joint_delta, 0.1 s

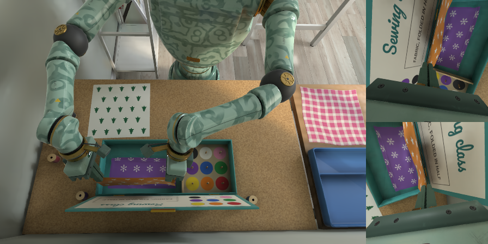R joints 94 24 -73 51 -122 85 -106, 722 -184 172, 35 28 -89, 89 21 41, 2. L joints 95 10 -80 65 -142 89 -50, 676 22 173, 44 -12 -89, -89 -20 -42, 2. Torso joints 276. Base. Camera 757 63 842, -37 -5 -93, -21 98 3

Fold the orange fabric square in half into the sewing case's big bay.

R487481505465500471494502 L484494499479493471501501 B500500500
